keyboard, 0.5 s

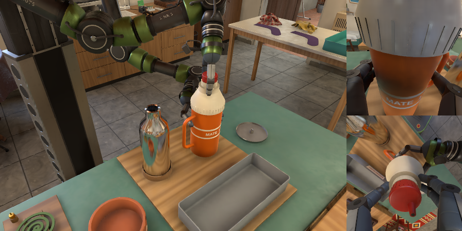R 106 377 679, 0 100 0, 6 0 100, 56, tips 0 -37 145, 12 36 146, -12 37 147. L 105 517 683, 36 20 -91, -93 0 -37, 96, tips 0 55 145, 12 -58 146, -12 -58 146. Base. Camera 1520, -1 59 81, 100 1 0

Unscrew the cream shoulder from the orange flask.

R> d1 r1 q50 x15 L> w1 e15 x15
